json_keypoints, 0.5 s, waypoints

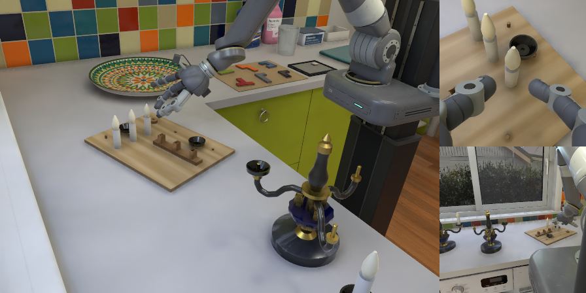R 672 -221 101, 75 -16 -64, -21 -98 0, 36, tips 0 -31 175, 30 124 157, 0 28 178, -30 125 157. Camera 1015 836 609, -40 -76 -50, -90 44 5
{"arm": {"points": [582.4, -201.9, 178.7, 677.9, -193.6, 101.4, 666.4, -247.9, 101.3], "thumb": [0.0, -30.7, 175.4], "index": [30.3, 124.5, 157.0], "middle": [0.0, 28.1, 177.9], "ring": [-30.3, 124.5, 157.1]}}

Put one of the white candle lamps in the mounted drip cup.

{"arm": {"points": [617.6, -209.3, 150.2, 713.3, -201.6, 73.0, 701.2, -256.4, 72.9], "thumb": [0.0, -29.4, 175.4], "index": [30.3, 125.0, 157.1], "middle": [0.0, 26.3, 178.0], "ring": [-30.3, 124.9, 157.3]}}
